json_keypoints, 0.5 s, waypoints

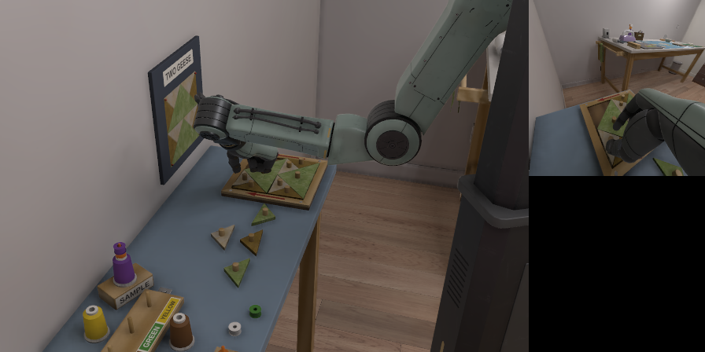R 419 381 911, 44 14 -89, 23 -97 -4, 10, tips 20 35 149, 21 77 150, 8 53 89, -13 49 79. Base. Camera -757 566 1603, 84 -16 -52, -19 -98 -1
{"arm": {"points": [366.7, 363.7, 1017.0, 416.0, 395.7, 911.3, 422.9, 366.5, 910.0], "thumb": [19.5, 35.5, 148.8], "index": [21.0, 76.7, 149.9], "middle": [7.9, 52.6, 88.7], "ring": [-13.4, 48.6, 79.4]}, "base": [0.0, 0.0, 0.000]}

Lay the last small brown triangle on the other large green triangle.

{"arm": {"points": [195.7, 359.2, 1020.1, 219.5, 410.7, 913.3, 241.2, 390.2, 912.4], "thumb": [19.4, 35.5, 148.8], "index": [20.5, 76.8, 149.8], "middle": [7.8, 52.6, 89.6], "ring": [-13.4, 48.7, 79.5]}}
